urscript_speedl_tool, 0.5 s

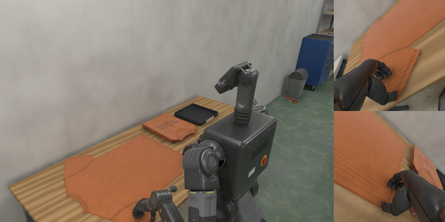R 158 976 1337, 0 100 0, -74 0 67, 45, tips 15 17 124, 21 77 125, 4 77 125, -12 78 122, -27 79 109. L -77 976 886, 0 100 0, 74 0 -67, 45, tips 15 -17 124, 21 -77 125, 4 -76 125, -12 -78 122, -28 -80 109. Base. Camera 992, 1 43 90, 100 -2 0

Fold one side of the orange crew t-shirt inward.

speedl(in_tool([-0.001, -0.001, 0.005, 0.00, 0.00, 0.00]), a=5) # right
rq_move(135) # right
set_thumb([0.000, 0.000, 0.000]) # right
set_index([0.000, 0.000, 0.000]) # right
set_middle([0.000, 0.000, 0.000]) # right
set_ring([0.000, 0.000, 0.000]) # right
set_little([0.000, 0.000, 0.000]) # right
speedl(in_tool([0.000, 0.001, 0.003, 0.00, 0.00, 0.00]), a=5) # left
rq_move(134) # left
set_thumb([0.000, -0.001, 0.002]) # left
set_index([0.000, 0.000, 0.000]) # left
set_middle([0.000, 0.000, 0.000]) # left
set_ring([0.000, 0.000, 0.000]) # left
set_little([0.000, 0.000, 0.000]) # left
set_base([0.000, 0.000, 0.000])
